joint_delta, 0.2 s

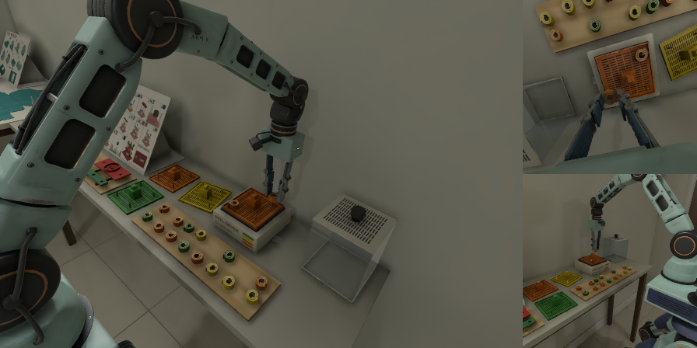R joints -1 35 -8 84 5 61 -7, 583 -43 943, -1 0 -100, 1 100 0, 30. Torso joints 314. Base. Camera 43 -376 1401, 69 49 -54, 62 -78 8

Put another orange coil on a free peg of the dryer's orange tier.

R492527503470502498512497 B500500500
